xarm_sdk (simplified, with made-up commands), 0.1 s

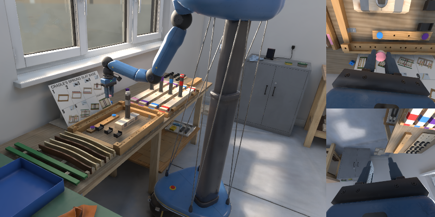R 387 -473 362, 44 -38 -81, 65 76 0, 44. L 440 486 154, -1 -3 -100, -34 94 -2, 28. Base. Camera -1047 1047 790, 76 -51 -41, -53 -84 7
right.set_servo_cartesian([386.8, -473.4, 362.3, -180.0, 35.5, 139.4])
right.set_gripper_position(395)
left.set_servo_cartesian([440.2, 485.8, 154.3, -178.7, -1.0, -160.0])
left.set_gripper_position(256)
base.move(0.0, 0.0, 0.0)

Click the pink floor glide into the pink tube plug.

right.set_servo_cartesian([386.3, -473.6, 362.4, -180.0, 35.5, 139.4])
left.set_servo_cartesian([453.7, 476.4, 167.0, -178.5, -1.0, -160.1])
left.set_gripper_position(2)
base.move(-0.1, 0.1, 0.0)
